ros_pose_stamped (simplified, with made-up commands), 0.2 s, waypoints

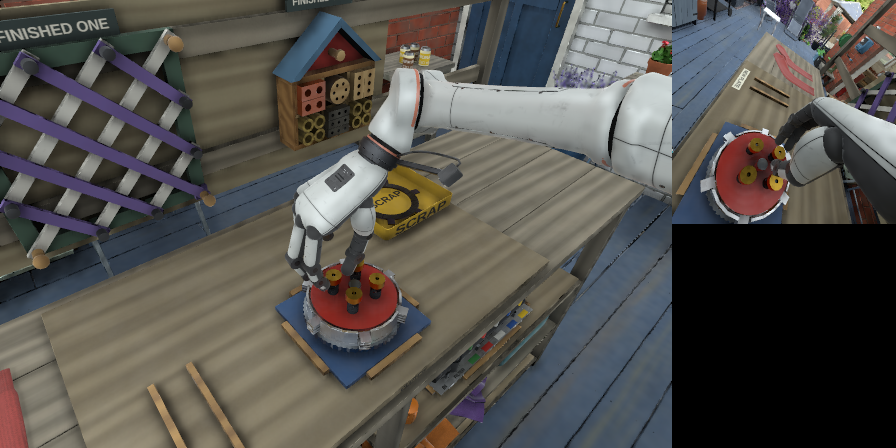R 601 79 130, -1 0 -100, 21 98 0, 28, tips 21 42 177, 34 92 178, 9 92 178, -14 58 93, -30 55 84. Base. Camera 238 390 614, 59 -51 -63, -63 -77 3
pose: {position: {x: 0.6014, y: 0.0792, z: 0.1304}, orientation: {x: -0.107, y: -0.994, z: 0.000, w: 0.005}}
gripper: {position: 0.0283}
thumb: {thumb_x: 0.0213, thumb_y: 0.0421, thumb_z: 0.1768}
index: {index_x: 0.0338, index_y: 0.0916, index_z: 0.1780}
middle: {middle_x: 0.0086, middle_y: 0.0918, middle_z: 0.1775}
ring: {ring_x: -0.0144, ring_y: 0.0575, ring_z: 0.0934}
little: {little_x: -0.0302, little_y: 0.0554, little_z: 0.0842}
base: {forward: 0.0000, left: 0.0000, turn_left: 0.000}

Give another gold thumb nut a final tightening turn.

pose: {position: {x: 0.6010, y: 0.0785, z: 0.1284}, orientation: {x: -0.107, y: -0.994, z: 0.000, w: 0.006}}
gripper: {position: 0.0191}
thumb: {thumb_x: 0.0212, thumb_y: 0.0467, thumb_z: 0.1768}
index: {index_x: 0.0338, index_y: 0.0871, index_z: 0.1780}
middle: {middle_x: 0.0086, middle_y: 0.0879, middle_z: 0.1775}
ring: {ring_x: -0.0145, ring_y: 0.0575, ring_z: 0.0935}
little: {little_x: -0.0301, little_y: 0.0562, little_z: 0.0833}
base: {forward: 0.0001, left: -0.0001, turn_left: 0.000}
